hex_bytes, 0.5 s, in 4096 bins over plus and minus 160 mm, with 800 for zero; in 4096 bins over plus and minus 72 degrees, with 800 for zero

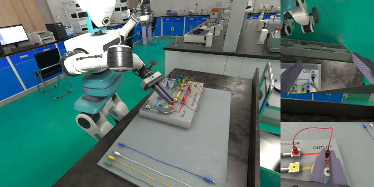R 118 449 635, 60 58 -55, -68 0 -73, 11. L 33 252 1143, 0 100 0, 31 0 95, 128. Base. Camera 558, -4 52 85, 100 8 0

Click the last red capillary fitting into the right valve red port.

792811852800800800FFF800800800800800800000800800800
